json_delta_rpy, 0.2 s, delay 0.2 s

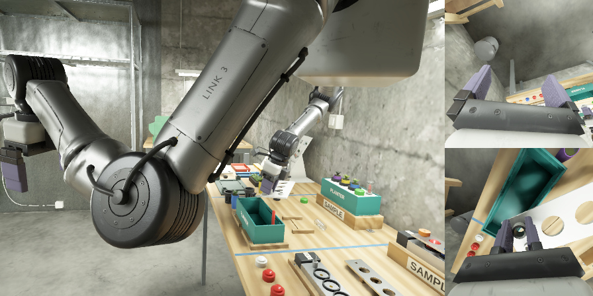R 221 -305 1040, 27 -4 -96, -21 -98 -2, 25. L 495 294 1194, 8 -7 -99, 10 -99 7, 94. Base. Camera -4 612 1345, 40 -90 -18, -91 -41 4

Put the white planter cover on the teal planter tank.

{"right": {"position": {"x": -1.7, "y": 29.2, "z": -3.8}, "rotation": {"roll": -0.5, "pitch": -2.3, "yaw": 9.9}, "grip": 0.00}}
